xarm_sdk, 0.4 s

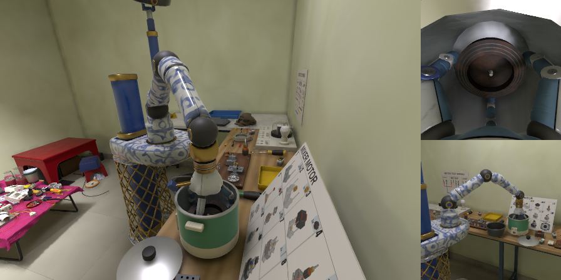R 535 -301 83, -1 0 -100, -26 96 1, 119, tips 0 -68 146, 58 34 146, -59 34 146. Base. Camera 787 -667 467, -50 80 -33, 85 52 -5
arm.set_servo_cartesian([534.8, -300.6, 82.8, 179.6, -0.2, -164.6])
arm.set_gripper_position(713)
arm.move_thumb(0.0, -67.6, 146.4)
arm.move_index(58.3, 33.8, 145.9)
arm.move_middle(-58.5, 34.1, 145.7)
base.move(0.0, 0.0, 0.0)

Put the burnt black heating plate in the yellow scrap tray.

arm.set_servo_cartesian([534.8, -300.3, 90.2, 179.6, -0.2, -164.6])
arm.set_gripper_position(618)
arm.move_thumb(0.0, -54.9, 148.5)
arm.move_index(40.5, 23.1, 148.0)
arm.move_middle(-39.7, 22.3, 147.8)
base.move(0.0, -0.1, 0.0)
